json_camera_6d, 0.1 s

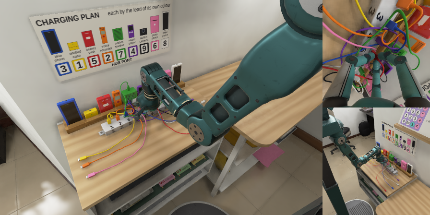R -92 -11 799, -38 18 91, -41 -91 1, 11, tips 0 -13 153, 12 7 152, -13 7 153. Base. Camera 592, 1 -74 -67
{"arm": {"position": [-0.092, -0.011, 0.799], "rotation": [-0.828, 0.368, -0.422, -0.409, -0.912, 0.007], "gripper": 0.011, "thumb": [0.000, -0.013, 0.153], "index": [0.012, 0.007, 0.152], "middle": [-0.013, 0.007, 0.153]}, "base": [0.000, 0.000, 0.000]}

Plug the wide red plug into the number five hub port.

{"arm": {"position": [-0.091, -0.009, 0.798], "rotation": [-0.828, 0.368, -0.422, -0.409, -0.912, 0.007], "gripper": 0.010, "thumb": [0.000, -0.013, 0.152], "index": [0.012, 0.007, 0.152], "middle": [-0.011, 0.007, 0.153]}, "base": [0.000, 0.000, 0.000]}
